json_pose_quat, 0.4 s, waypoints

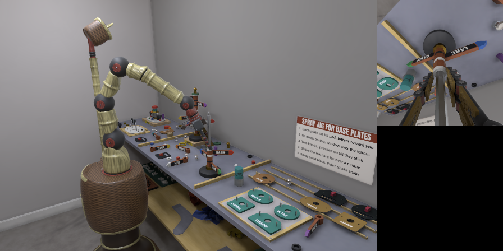R 555 -203 178, 40 -12 -91, 28 96 0, 32. Base. Camera 23 -1661 761, 26 92 -28, 96 -29 -5
{"arm": {"position": [0.555, -0.203, 0.178], "rotation": [0.213, 0.138, 0.967, -0.029], "gripper": 0.032}, "base": [0.000, 0.000, 0.000]}

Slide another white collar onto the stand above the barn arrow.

{"arm": {"gripper": 0.046}}
